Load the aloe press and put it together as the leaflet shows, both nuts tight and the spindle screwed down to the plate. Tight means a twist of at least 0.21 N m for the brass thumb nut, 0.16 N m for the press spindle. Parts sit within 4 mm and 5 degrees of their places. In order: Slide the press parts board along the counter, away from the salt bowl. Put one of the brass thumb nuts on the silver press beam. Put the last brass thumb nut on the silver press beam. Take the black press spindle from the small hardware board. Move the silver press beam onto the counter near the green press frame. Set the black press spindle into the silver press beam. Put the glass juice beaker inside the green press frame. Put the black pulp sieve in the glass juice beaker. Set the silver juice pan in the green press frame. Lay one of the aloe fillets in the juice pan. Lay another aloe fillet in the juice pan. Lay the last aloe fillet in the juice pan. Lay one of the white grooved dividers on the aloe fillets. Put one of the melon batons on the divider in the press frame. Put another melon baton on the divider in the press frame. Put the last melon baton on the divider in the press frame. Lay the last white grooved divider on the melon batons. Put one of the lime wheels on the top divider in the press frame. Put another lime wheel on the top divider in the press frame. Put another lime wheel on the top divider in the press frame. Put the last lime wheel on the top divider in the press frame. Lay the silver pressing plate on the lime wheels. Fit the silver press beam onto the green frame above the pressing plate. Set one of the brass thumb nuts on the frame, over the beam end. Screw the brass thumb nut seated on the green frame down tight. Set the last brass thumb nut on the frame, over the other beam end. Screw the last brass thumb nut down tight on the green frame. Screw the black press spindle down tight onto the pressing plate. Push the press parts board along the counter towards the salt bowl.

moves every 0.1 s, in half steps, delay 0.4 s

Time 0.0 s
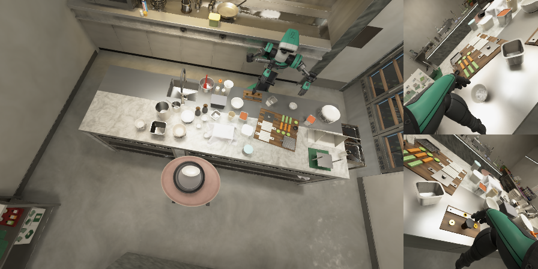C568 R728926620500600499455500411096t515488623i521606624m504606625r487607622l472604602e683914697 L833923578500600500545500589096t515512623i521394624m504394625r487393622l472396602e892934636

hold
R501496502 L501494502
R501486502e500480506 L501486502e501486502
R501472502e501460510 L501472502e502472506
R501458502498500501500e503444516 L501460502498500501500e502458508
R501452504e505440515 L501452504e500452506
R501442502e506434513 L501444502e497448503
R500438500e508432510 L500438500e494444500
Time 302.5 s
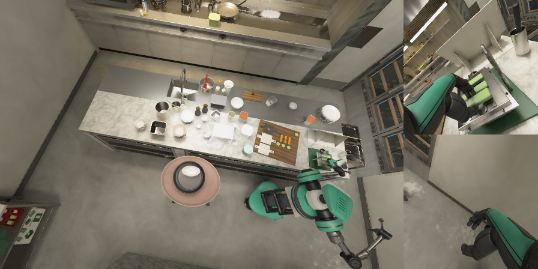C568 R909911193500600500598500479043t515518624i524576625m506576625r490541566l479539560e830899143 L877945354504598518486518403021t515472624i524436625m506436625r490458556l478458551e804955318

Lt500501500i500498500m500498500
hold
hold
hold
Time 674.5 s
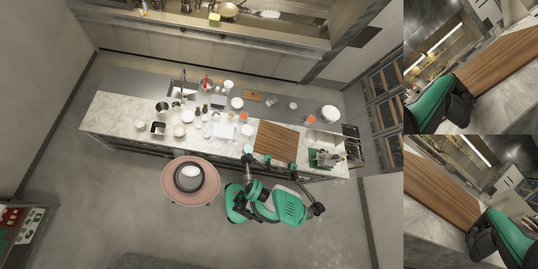C568 R782977357515590541530457585000t524543581i518544623m506544574r490540566l478539560e796917239 L720976379514590541470544415000t521456580i518455623m506456574r490460566l478462559e634901353

R512502558i498508503 L511504561
R512502558i497511504 L510504559500500500500i498492503
R512502558t498501499i497513505 L508504560i498489505
R512502558502500499500t499500500i497513504 L508504560i497488505
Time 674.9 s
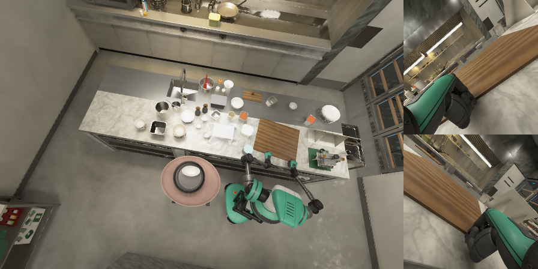C568 R784977365515590541530457585000t524543581i518541622m506544574r490540566l478539560e794919246 L722977387515590541470544415000t521456580i519459622m506456574r490460566l478462559e634901353

R512502558t498501500 L510504559i497488504
R511502557i498508502 L510502559i497488504
R511500557t498500500i499508502 L509502558
R511502557 L508502560
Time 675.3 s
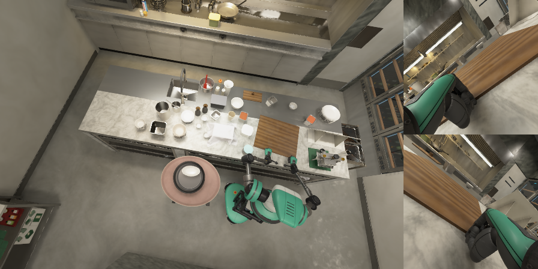C568 R786977376514590540530457585000t523544580i517546624m506544574r490540566l478539560e790920255 L724977398515590541470544415000t521456580i518458622m506456574r490460566l478462559e635902353

R511502552t499500500 L509502558i497488503
R508502547 L508502549
R506502532 L505502535i498488503
L502500519
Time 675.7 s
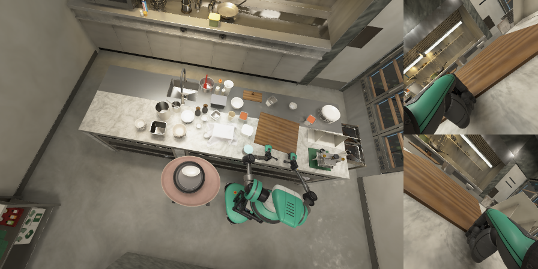C568 R788977387515590541530457585000t522544580i517548625m506544574r490540566l478539560e785920264 L726977408515590541469544415000t521456580i517454624m506456574r490460566l478462559e638903352

L500500509
hold
Li498492502
R500500500
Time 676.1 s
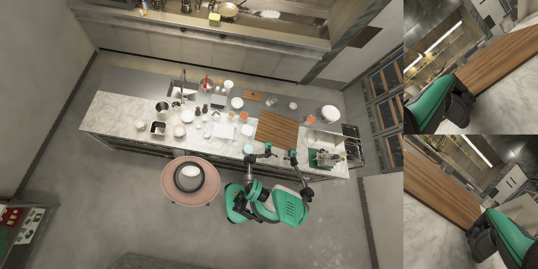C568 R790977395515590541530457585000t521544580i517548625m506544574r490540566l478539560e779919273 L727977416515590541470544415000t521456580i517451625m506456574r490460566l478462559e642904351

R499492494i499505501 L497492495i498493502
R497482484 L496482486
R496470478i500499500 L495468480i498493502
R495460476i500498499 L497458475i499499500e482470508
R495442471i500498499 L495440471i501506499e476460509
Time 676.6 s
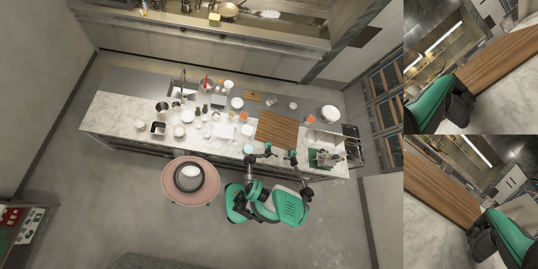C568 R790977395515590541530456585000t521544580i517550625m506544574r490540566l478539560e779919273 L727977417515590541470544415000t521456580i517450625m506456574r490460566l478462559e642904351

R493426466 L493426466i501508498e471456509
R493412461 L491414462e466450507
R492408460 L492408460
R493412461e534456464 L493412461
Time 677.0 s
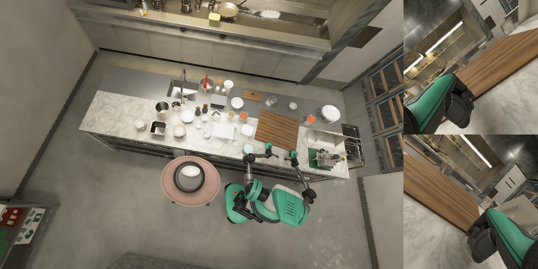C568 R789972391515590541530456585000t521544580i517549625m506544574r490540566l478539560e784917268 L727971413515590541470544415000t521455580i516444627m506456574r490460566l478462559e638901353

R493424466e528460469 L493424466i500501500
R494442474 L494444474
R496460482 L497460484
R498478492 L498480492
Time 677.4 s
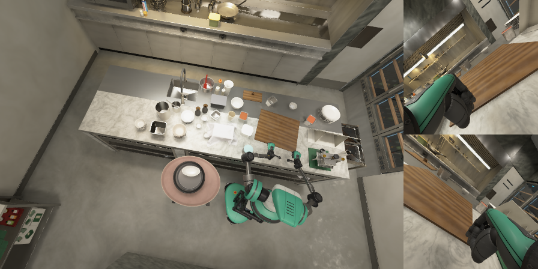C568 R788956384515590541530456585000t521544580i517548624m506544574r490540566l478539560e792911260 L725955406515590542470544416000t521455580i517451625m506456574r490460566l478462559e632891354

hold
hold
hold
Lt500500502i500497501m500500501
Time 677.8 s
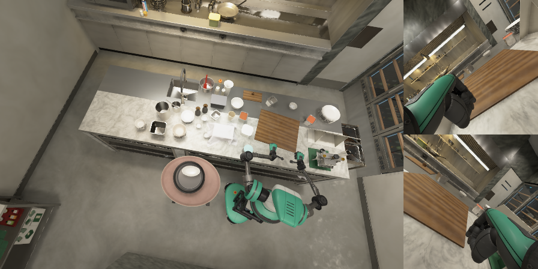C568 R787943378515590541530456585000t521544580i517548624m506544574r490540566l478539560e796905255 L724943400515590541470544416000t521455580i517452624m506456574r490460566l478462559e628886354

L499498498t499502518i499483504m499499512r500501505l500500501
Lt497519538i500463504m498489533r500499524l501503514
Lt496542539i502455500m498459546r498473549l499490539
Lt496552522i505461495m499446536r497445548l495456546
Lt498536505m500457515r498438526l494434525
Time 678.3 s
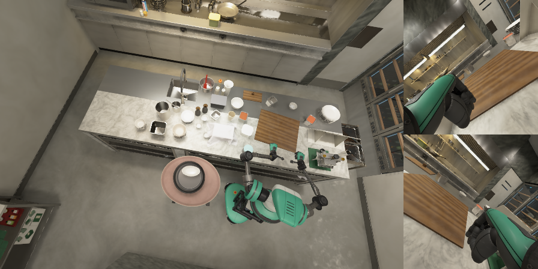C568 R787942378515590541530456585000t521544580i517548624m506544574r490540566l478539560e796904255 L724942400515590541470544415000t521455581i517452625m506456574r490460566l478462559e627885354

Lt499517499m500478501r500466505l496451504
Lt499507499m500488499r501485498l499476493
Lr500493499l500492496
Rt500500501
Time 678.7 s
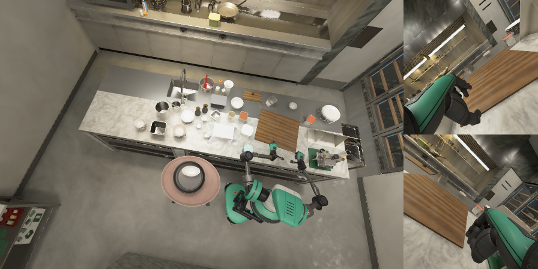C568 R787942378515590541530456585000t521544580i517548624m506544574r490540566l478539560e796904255 L724942400515590541470544415048t517484623i518411628m504431619r488447608l477460590e627885354

Rt499499516i499513504m500500510r500499504
Rt497483537i500530505m499508530r499499521l501498512
Rt495456540i501548500m498536546r497523548l499508536
Rt496451525i504543496m498558537r497558549l495539546
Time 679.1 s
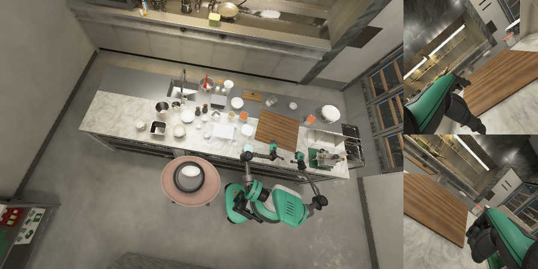C568 R787942378515590541530456585000t521544580i517548624m506544574r490540566l478539560e796904255 L724942400515590541470544415096t515512623i521399626m504394625r488396622l472398603e627885354

Rt498462506i502526496m499551518r498559529l492564528
Rt499482498i503512497m500527503r500537506l496552506
Rm500510499r500517498l499525494
Rt500497499r500509499l501510495
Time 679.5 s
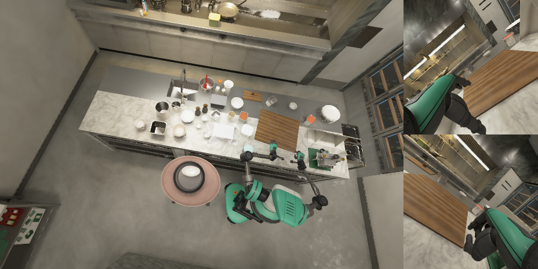C568 R787942378515590541530456585024t518527617i517579629m505554608r489541593l478536577e796904255 L724942400515590541470544415096t515512623i521399626m504394625r487393622l472396602e627885354

Rm500502500
hold
hold
hold
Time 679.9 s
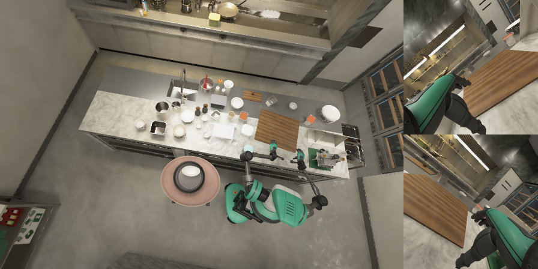C568 R787942378515590541530456585096t515489623i521605624m504604625r487601623l472599605e796904255 L724942400515590541470544415096t515512623i521399626m504394625r487393622l472396602e627885354

hold
hold
hold
hold
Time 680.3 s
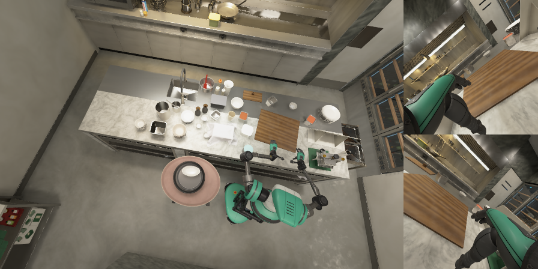C568 R787942378515590541530456585096t515488623i521606624m504606625r487607622l472605602e796904255 L724942400515590541470544415096t515512623i521399626m504394625r487393622l472396602e627885354

hold
hold
hold
hold
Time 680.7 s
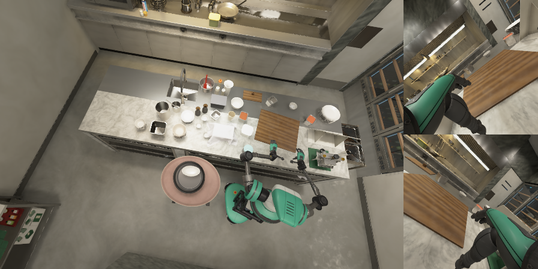C568 R787942378515590541530456585096t515488623i521606624m504606625r487607622l472605602e796904255 L724942400515590541470544415096t515512623i521399626m504394625r487393622l472396602e627885354

done
